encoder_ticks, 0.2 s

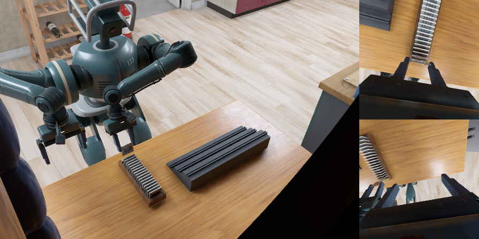R joints -19 127 33 105 -54 89 -148, 394 -326 1005, 0 0 -100, 0 -100 0, 110. L joints 118 -6 -103 104 -85 75 -72, 356 -101 876, 35 1 -94, 1 -100 0, 49. Torso joints 252. Base. Camera 1162 -457 1772, -60 45 -66, 58 82 3
1828,3492,2429,3243,1430,3064,363,110,3396,1985,872,3228,1080,2899,1228,49,252,0,0,2048

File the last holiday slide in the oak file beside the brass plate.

1828,3491,2429,3244,1429,3064,363,110,3395,1985,874,3228,1080,2898,1228,44,252,0,0,2048
